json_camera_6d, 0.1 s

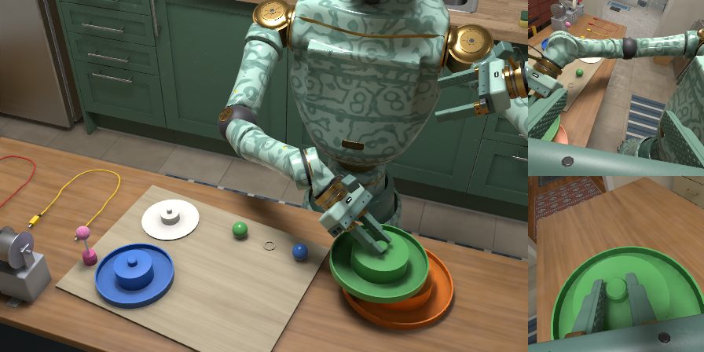R 230 134 1238, 70 71 -2, -57 54 -62, 25. L 357 -153 1241, -87 19 46, 25 -64 72, 110. Camera 1043, -1 -76 -65
{"right": {"position": [0.230, 0.134, 1.238], "rotation": [0.424, -0.446, -0.788, -0.571, 0.544, -0.616], "gripper": 0.025}, "left": {"position": [0.357, -0.153, 1.241], "rotation": [-0.434, -0.743, -0.510, 0.249, -0.643, 0.725], "gripper": 0.110}}

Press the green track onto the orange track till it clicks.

{"right": {"position": [0.259, 0.133, 1.243], "rotation": [0.423, -0.447, -0.788, -0.573, 0.542, -0.615], "gripper": 0.000}, "left": {"position": [0.357, -0.154, 1.241], "rotation": [-0.433, -0.743, -0.510, 0.249, -0.642, 0.725], "gripper": 0.110}}
